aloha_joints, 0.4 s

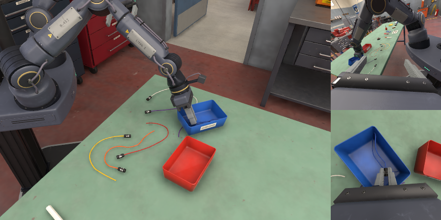R joints -27 66 -63 83 32 27 173, 620 -351 32, 34 -36 -87, -39 -90 22, 10. L joints 7 27 -2 99 47 87 32, 408 93 248, -25 -93 -29, -88 34 -33, 110. Torso joints 534. Camera 360 -997 674, 17 73 -66, 98 -21 2
[0.121, 0.472, -0.043, 1.732, 0.824, 1.526, 0.553, 1.00, -0.469, 1.144, -1.096, 1.451, 0.562, 0.464, 3.012, 0.10, 0.534]

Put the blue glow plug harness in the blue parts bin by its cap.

[0.121, 0.473, -0.043, 1.732, 0.824, 1.526, 0.553, 1.00, -0.469, 1.144, -1.096, 1.451, 0.562, 0.465, 3.012, 0.23, 0.534]
